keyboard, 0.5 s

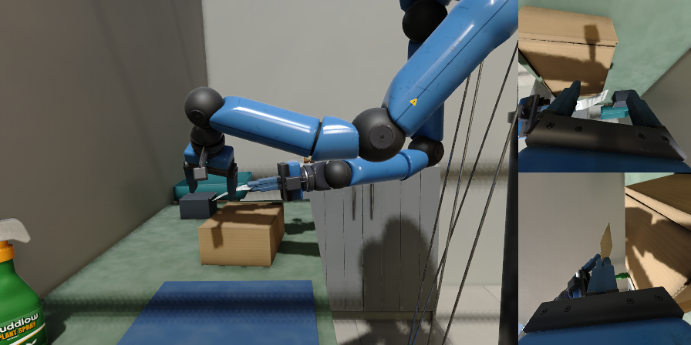R -27 178 881, -99 6 -15, 6 100 -2, 0. L -117 166 806, -7 83 56, -96 -21 19, 84. Base. Camera 329, -1 16 99, 100 6 0

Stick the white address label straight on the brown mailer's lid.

R> d22 f38 s24 k1 e1 l7 L> a8 f25 w57 e1
